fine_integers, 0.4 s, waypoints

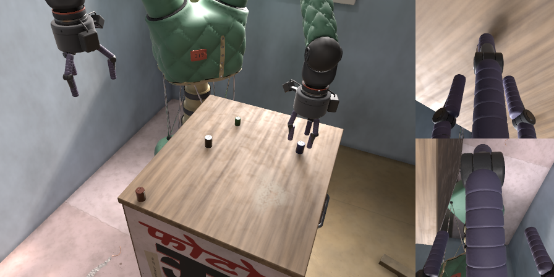R 548 -432 237, 0 0 -100, 0 -100 0, 102. L 700 85 53, 0 0 -100, 56 -83 0, 50. Camera 1265 -387 619, -73 25 -64, 33 94 0
54791,-43216,23711,-31407,-2,26,10194,69975,8507,5298,30020,9255,-48,5047

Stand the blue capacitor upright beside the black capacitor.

54834,-43220,23685,-31413,-2,16,10197,69966,8486,1972,30017,9253,-22,5050
